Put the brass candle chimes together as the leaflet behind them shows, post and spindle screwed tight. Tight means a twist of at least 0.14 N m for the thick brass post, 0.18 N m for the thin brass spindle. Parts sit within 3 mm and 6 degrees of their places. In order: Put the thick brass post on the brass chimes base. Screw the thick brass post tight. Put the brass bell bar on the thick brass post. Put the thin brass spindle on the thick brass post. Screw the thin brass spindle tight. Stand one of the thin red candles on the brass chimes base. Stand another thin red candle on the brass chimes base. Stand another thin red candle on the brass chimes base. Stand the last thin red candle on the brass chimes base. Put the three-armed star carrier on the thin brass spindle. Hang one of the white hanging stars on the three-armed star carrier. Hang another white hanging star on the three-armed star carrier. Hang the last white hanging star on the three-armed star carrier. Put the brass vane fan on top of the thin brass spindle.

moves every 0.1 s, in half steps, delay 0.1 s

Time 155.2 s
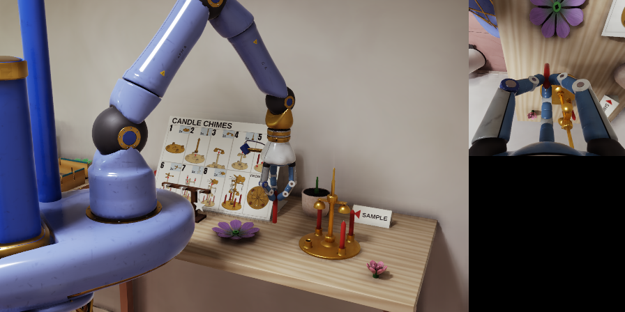C515 R533614562499600500579501562007t500487646i511506646m491505646e486492532

R588526479501494498500
R572528482
R546526488
R522520495499500498500
R506512500
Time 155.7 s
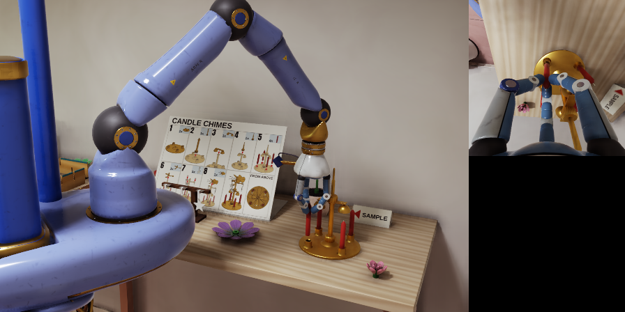C515 R550620558499600500577500564007t500487646i511506646m491505646e497501531

R502506501
hold
Rm509494495
hold
hold
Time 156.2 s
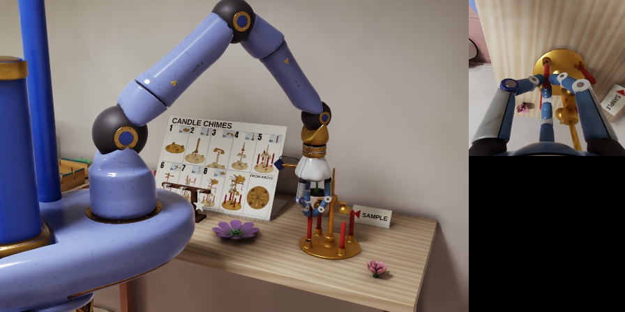C515 R550621558500600500577500564007t500487646i511506646m491505646e497502532

hold
R498502501
R498506501
R498506501
R498506501
R500508500
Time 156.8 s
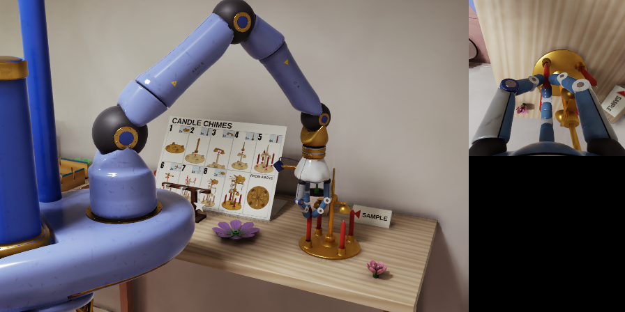C515 R550623558500600500577500564007t500487646i511506646m491505646e498502532

R500510500
R500510500
R500510500
R500510500
R500510500
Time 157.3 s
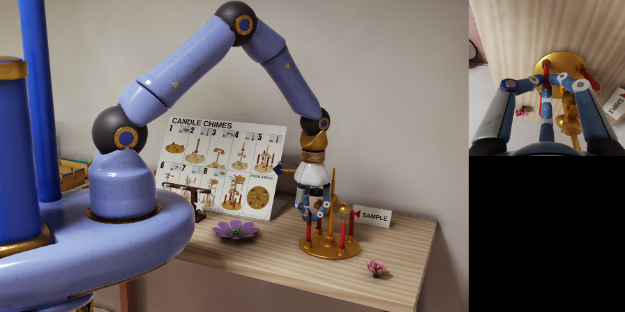C515 R550625558500600500577500564007t500487646i511506646m491505646e499504533

R499510498
R500508500
R500504500
R500502500
R500502500
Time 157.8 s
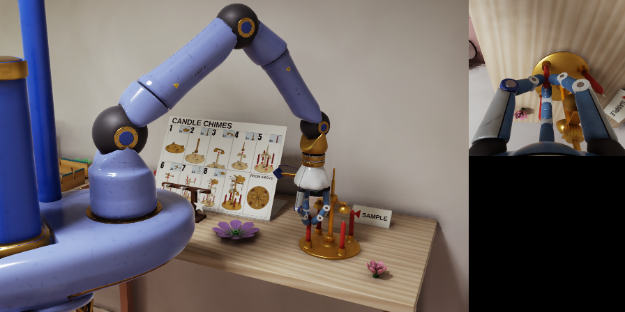C515 R550627558500600500577500564007t500487646i511506646m491505646e500505533

R500502500
R500504500
hold
R500500500
hold
R500500500
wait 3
Rt500506497i493495496m507496496
Rt500502499i497498499m502499499
Rt500499500i501500500m499500500
Rt500499500i501501500m499501500
Rt500498500i502501500m498501500
Rt500498500i502501500m498501500
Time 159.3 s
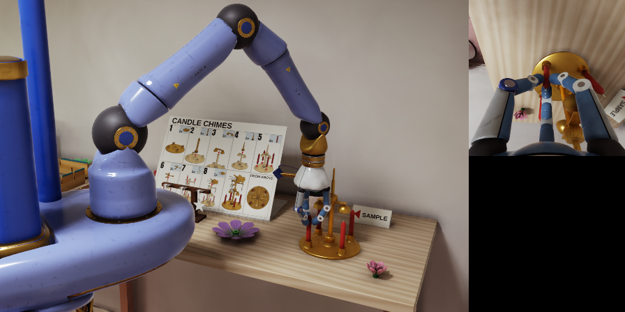C515 R550627558500600500577500564012t500485646i513507646m489506646e500505533

Rt500494500i505503500m494504500
Ri505503500m493504500
hold
hold
R500498500i501501500
R500486500
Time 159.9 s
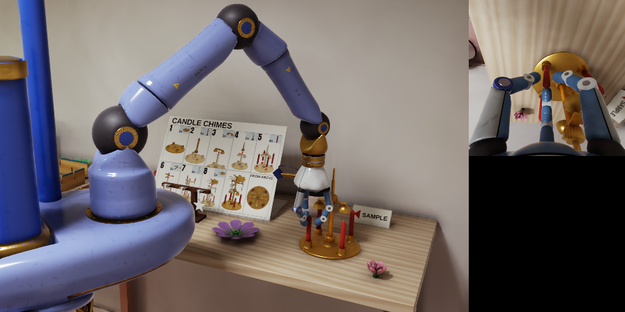C515 R550628558500600500577500564025t500479646i518510646m482510646e500505533

R500470500t500500501
R498450499
R492442494
R473456487499500502500
R456478480
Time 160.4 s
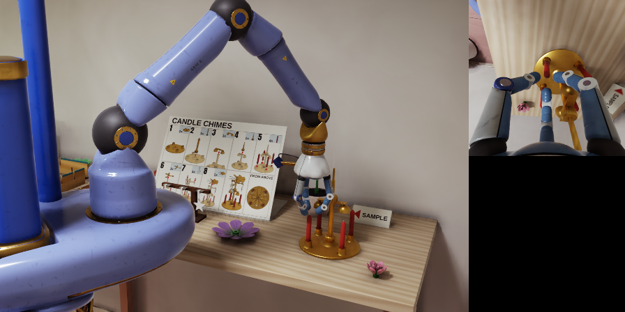C515 R548617557500600500577499564025t500479647i518510646m482510647e494498530

R459492481
R473498485
R488500493
hold
hold
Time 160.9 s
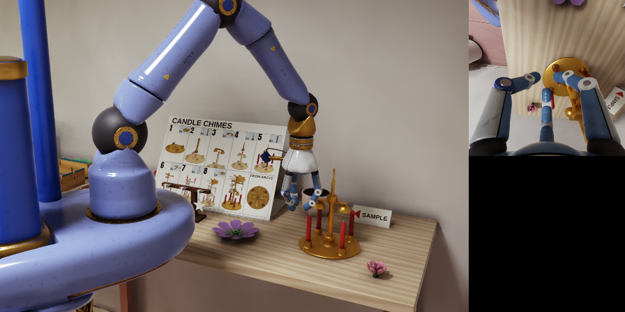C515 R541615554500600500577500564025t500479647i518510646m482510647e490494528

hold
Rt500497501i503502501m497502501
Rt500482505i516509505m485509505
Rt500460505i534520505m466520505
Rt500450500i543525501m455526500
Rt500457495i540523495m460523495
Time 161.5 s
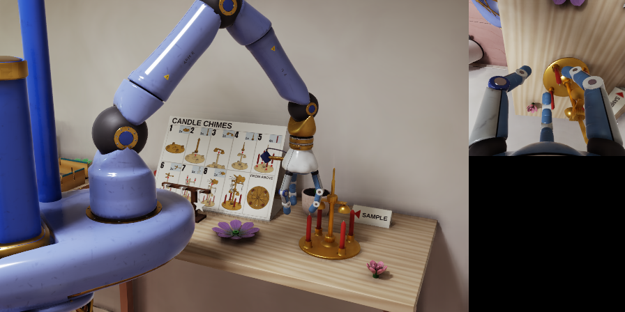C515 R541615554499600500577501564092t500444652i546527652m454527652e490494528

Rt500475494i525514494
Rt500488496i512507496
Rt500495499
hold
Rt500500501
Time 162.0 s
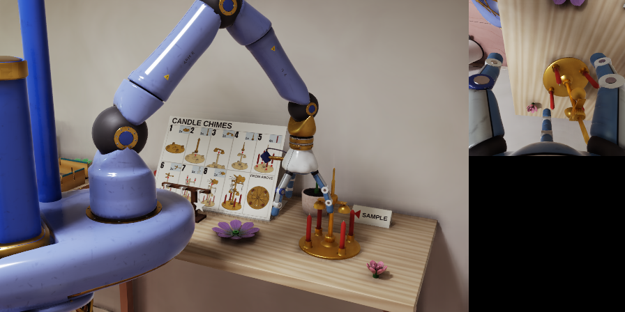C515 R541615554499600500577501564142t500417647i571541647m429541646e490494528

R494500502t500509500i496498500m504498500
R476498511t500513500i491495500m509495500
R457496524i490494500m511494500
R434494537t500508499i490494500m510494500
R414494547t500506500i490494500m510494500
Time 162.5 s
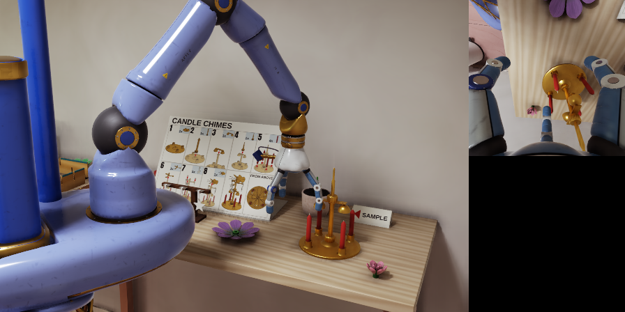C515 R532615559500600500577500564122t500431647i560535647m440535647e485491530

R406492554t500505500i490494500m510494500
R404492555500502500500t500505500i490495500m510494500
R403494553t500506500i490495500m510494500
R404496555t500507500i490494500m510494500
R404496555t500508500i490494500m510494500
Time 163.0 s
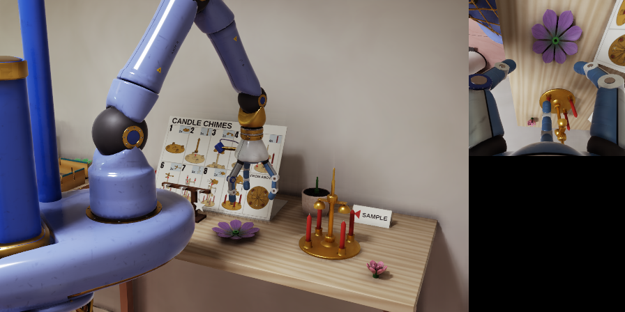C515 R506613573500600500578500563094t500440647i545527647m455526647e472486537

R404498555t500509500i490494496m510494496
R406498554t500509500i490494492m511494492
R403498553501502502500t500509499i490494488m511494488
R405498552t500509499i490494489m510494489
R406500554t500511493i490494493m509495493
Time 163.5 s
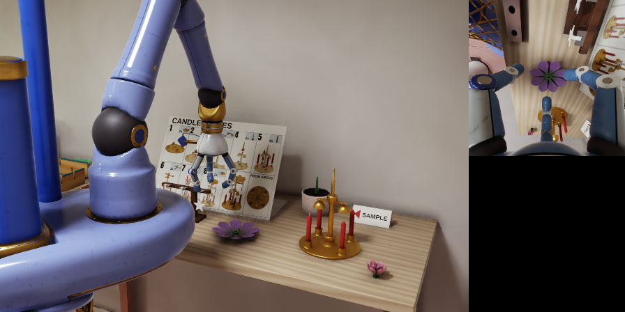C515 R480612588500600500578500562059t500453646i529517636m471516636e460485543

R404502556500500500500t500512490i491495497m509495497
R404502555t500512488i495497499m505497499
R404502555t500511492i496498500m504498500
R405504552502502501500t500509496i498499500
R406506554t500507498
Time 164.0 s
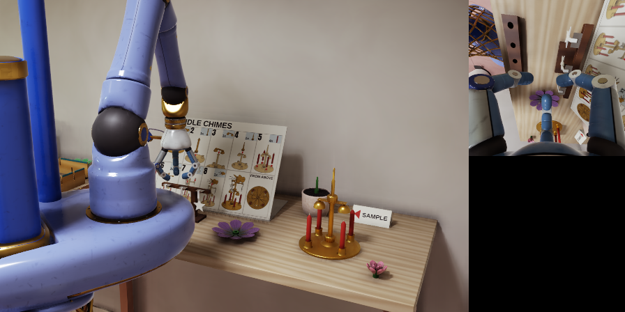C515 R454613603500600500579500562035t500471633i521512633m479512633e448488552

R404506555t500505499
R404508555t500494502i497498499m503498499
R404508555t500502500i499500500m501500500
R404508555m499500500
R406510554500502500500i501501500m499501500
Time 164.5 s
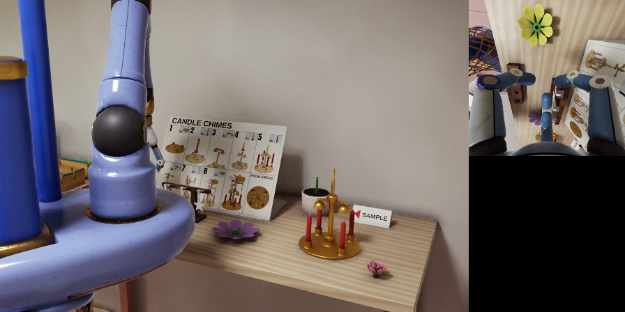C515 R427615618500600500579500561030t500475633i519511632m481511632e436495561

R406512554
R404512555i501500500
R404512555
R404512555
R406514554502502501500
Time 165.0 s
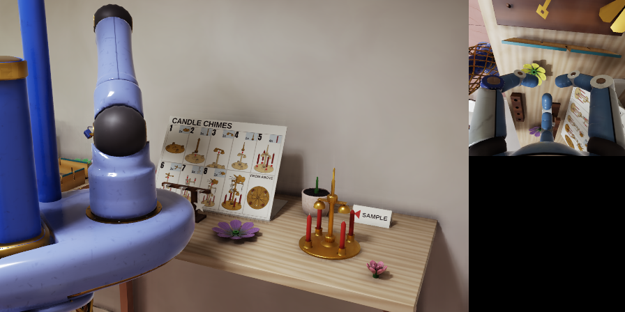C515 R401619633501600499579500561030t500477632i520511632m480512632e422508571

R406518554
R408524553
R413532550
R429544543
R449550532
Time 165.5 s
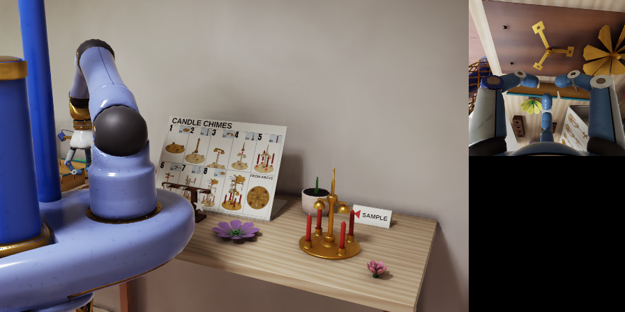C515 R377626647501600499580500560030t500477632i520511632m480512632e409531579

R472542519
R490528507
R501514502
hold
R501500502
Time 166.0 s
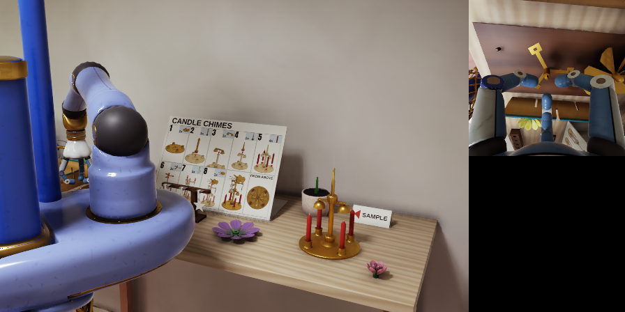C515 R374633649500600500580500560030t500477632i520511632m480512632e406540581

hold
hold
R502512501500502500500
R504526501
R504538501
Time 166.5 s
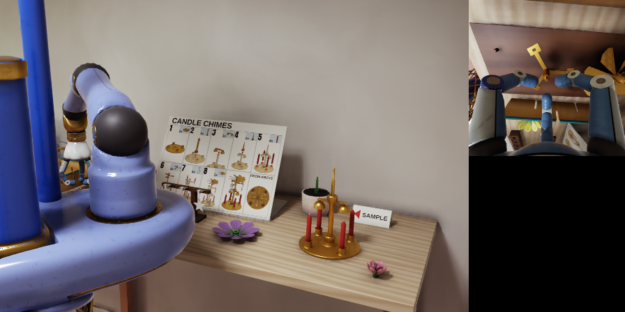C515 R374636649500600500581500559030t500477632i520511632m480512632e406542581

R502544499
R500536500
R500526500
R502514499
hold
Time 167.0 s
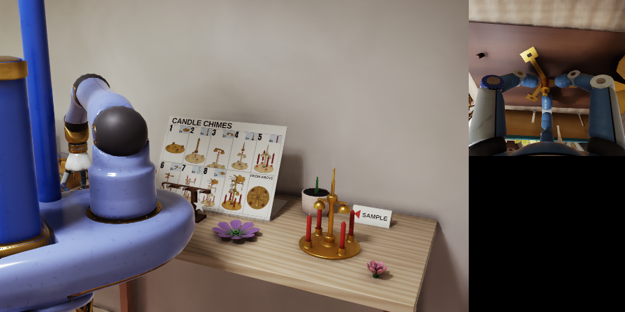C515 R374645649500600500580500559030t500477632i520511632m480512632e406548582

hold
hold
Rt500505500i496498500m504497500
hold
Ri496498500
Rt500504500i496497500m504498500
